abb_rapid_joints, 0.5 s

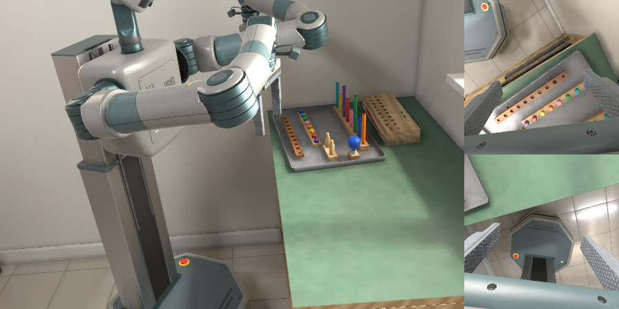R joints 101 9 -79 112 -75 98 -75, 439 57 286, 0 0 -100, 0 -100 0, 128. L joints 96 15 64 136 68 102 26, 197 546 284, 0 0 -100, 0 100 0, 128. Torso joints 672. Base. Camera 898 -1043 833, -42 77 -48, 90 41 -12
T_ROB_R: MoveAbsJ [100.9,8.9,-79.0,111.8,-75.3,97.6,-75.1], vmax, fine, tool0;
T_ROB_R: g_MoveTo 128.0;
T_ROB_L: MoveAbsJ [95.7,14.6,64.5,136.2,68.4,102.3,25.6], vmax, fine, tool0;
T_ROB_L: g_MoveTo 128.0;
Set_torso [671.7];
Set_base [0.0,0.0,0.0];

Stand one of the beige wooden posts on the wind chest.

T_ROB_R: MoveAbsJ [101.0,8.8,-79.0,111.9,-75.2,97.5,-74.9], vmax, fine, tool0;
T_ROB_L: MoveAbsJ [95.9,14.8,64.4,136.3,68.3,102.2,25.3], vmax, fine, tool0;
Set_base [48.6,25.3,-15.5];
